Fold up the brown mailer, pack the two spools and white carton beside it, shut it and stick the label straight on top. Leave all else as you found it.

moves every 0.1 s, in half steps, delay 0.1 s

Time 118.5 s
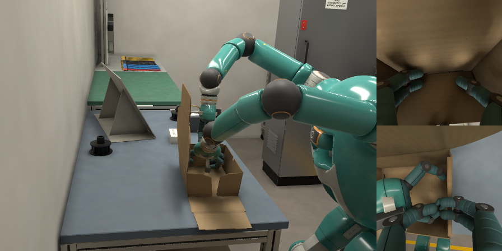C518 R521621560499598482485518597004t500488629i512509630m488509628e556539633 L517635562490572569401489496059t500539637i512464638m488462638e555553468

R499486503m500510509e507488502 Li500486503
R497482505 Lm500503501
R497488503i500500498m500505502 Li500486504
Ri500495495m500497496
R500500500i500494495m500493493 Lm500504500
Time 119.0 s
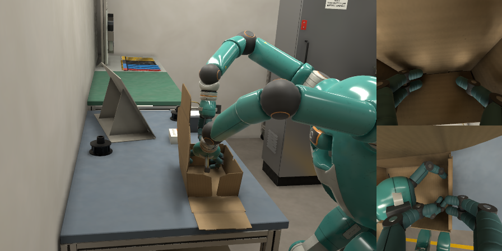C518 R521617560500598481485518597013t500488629i512517635m488519638e557537633 L516635562490572569401489496060t500539637i512463638m488461638e555553468

hold
R499494503t500503500i500493498m500490496 Li500486503
R498484501i500494499 Lm500504500
R498482501t500503500 Lm500504500
Rt500503500i500495500m500496499
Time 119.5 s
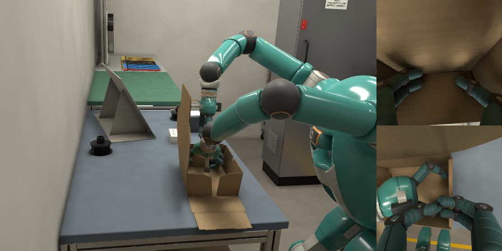C518 R521615560500598481485519597001t500490629i512508630m488507631e558537634 L516635562490572569401489496060t500539637i512462638m488462638e556553468

Rt500504500m500497500 Lm500504500
Rt500504500m500498500
Rt500501499i500498499m500498499 Lm500505500
Rt500506496i500494497m500494497
R498508501t500511491i500489493m500489493 Li500485503
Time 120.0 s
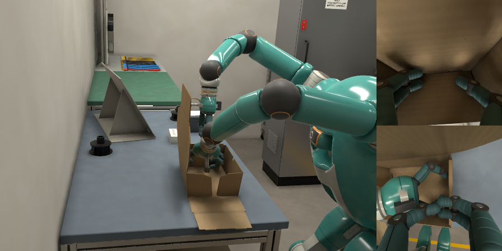C518 R521614560500598481485519597000t500493629i512504630m488504630e558536634 L516635562490572569401489497059t500539637i512462638m488462639e556553468

R498520501t500515489i500487492m500487492 Lm500504499
R499530503t500509494i500493496m500493496
R499532503t500503499i500498499m500498499 Lm500503499
R498528501t500499501i500502501m500502501
R498526501t500497501i500503501m500503501
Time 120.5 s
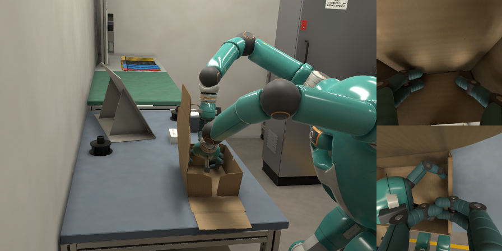C518 R521620560500598481485519597000t500497627i512501629m488501629e557538634 L516635562490572569401489496059t500539637i512462638m488464638e556553468

R498524501 Lm500501500
R499530503
R499536503 Lm500500501
R499540503 Lm500499501
R499542503 Lm500498501
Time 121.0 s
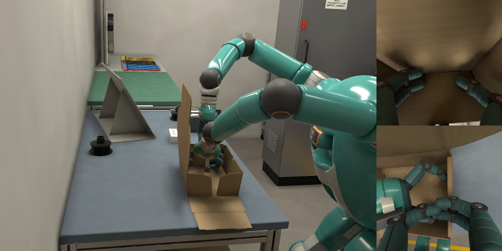C518 R521622560499598481485518597000t500494627i512501627m488501626e556539633 L516635562489572569401489496058t500539637i512462638m488465638e555553468

R499542503
R494504500500500500500m500504504 L496504499m500497500
Rt500498502i500505503m500506504
R496506499t500496502i500506502m500507503 L499506503500500500500m500498500
Rt500495502i500506502m500508503 Li500491500
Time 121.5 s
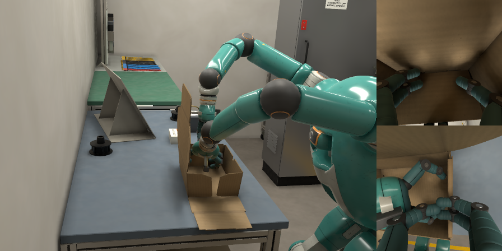C518 R520621560498598483485517597000t500494628i512503629m488502628e556539633 L515634561490572569401489496062t500539637i512457640m488462638e556553468

Ri500506502 L503508503i500493500
R499502504499500498500t500499501m500507504 Li500496499
R497492509i500504502 Li500498500
R495484512501500497500i500503502m500506504 Li500499500
R496486514506500500500i500500501m500502503 Li500501500
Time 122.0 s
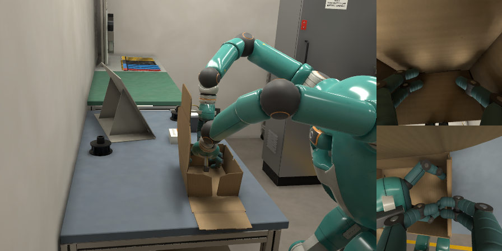C518 R520620561499598482485517597003t500490630i512509631m488510631e556539633 L516634562490572569401490496063t500539637i512455639m488462638e556553468

R497498511509500501500t500501500i500499500m500499500 Li500502500
R498512507m500497499 Li500503500
R499520503i500499499m500497498 Li500504500
R501520502 Li500505500
R500516500 L502504499i500506500
